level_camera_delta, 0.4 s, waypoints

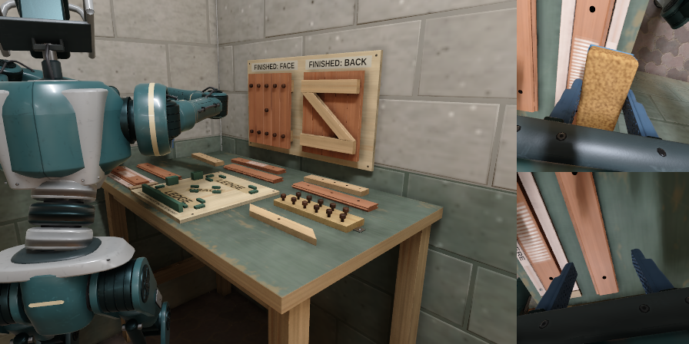R -386 249 1348, 0 100 0, 76 1 66, 72. L -535 252 1258, -1 100 0, -76 -1 -66, 51. Base. Camera 361, 0 26 97, 100 1 0

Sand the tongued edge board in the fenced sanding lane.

R514500513500500500500 L497544560501500500490 B500500500
